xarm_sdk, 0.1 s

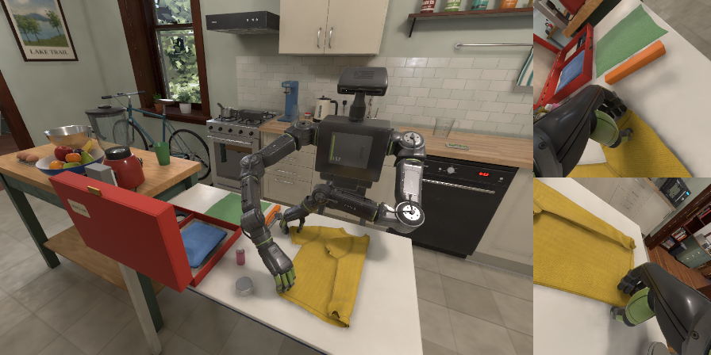R 599 -107 816, 1 7 -100, 36 93 7, 33, tips 15 22 124, 21 70 125, 4 70 125, -12 70 122, -27 74 110. L 335 -157 815, 1 3 -100, -16 99 3, 32, tips 15 -24 124, 21 -72 125, 4 -70 125, -13 -70 122, -28 -73 109. Base. Camera 1120 65 1469, -82 -36 -45, -41 91 1
right.set_servo_cartesian([599.1, -106.7, 816.4, 176.0, -0.7, 159.1])
right.set_gripper_position(296)
right.move_thumb(15.0, 21.6, 124.2)
right.move_index(20.7, 70.2, 125.1)
right.move_middle(4.1, 69.9, 125.3)
right.move_ring(-12.3, 69.8, 121.6)
right.move_little(-27.4, 73.7, 109.5)
left.set_servo_cartesian([335.2, -156.8, 815.2, 178.4, 0.6, -170.9])
left.set_gripper_position(285)
left.move_thumb(14.7, -23.6, 124.4)
left.move_index(21.3, -72.1, 125.1)
left.move_middle(4.1, -69.5, 125.2)
left.move_ring(-12.8, -69.7, 121.7)
left.move_little(-27.8, -72.9, 109.4)
base.move(0.0, 0.0, 0.0)

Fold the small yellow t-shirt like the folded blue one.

right.set_servo_cartesian([599.9, -103.1, 814.1, 175.3, -1.0, 159.1])
right.set_gripper_position(226)
right.move_thumb(15.0, 25.5, 124.3)
right.move_index(20.7, 66.2, 125.1)
right.move_middle(4.1, 64.9, 125.3)
right.move_ring(-12.3, 64.8, 121.6)
right.move_little(-27.3, 70.3, 109.5)
left.set_servo_cartesian([335.1, -152.5, 812.1, 177.6, 0.5, -170.9])
left.set_gripper_position(214)
left.move_thumb(14.7, -27.4, 124.4)
left.move_index(21.3, -68.5, 125.1)
left.move_middle(4.1, -64.5, 125.2)
left.move_ring(-12.8, -64.7, 121.7)
left.move_little(-27.8, -68.8, 109.4)
base.move(-0.1, 0.0, 0.0)
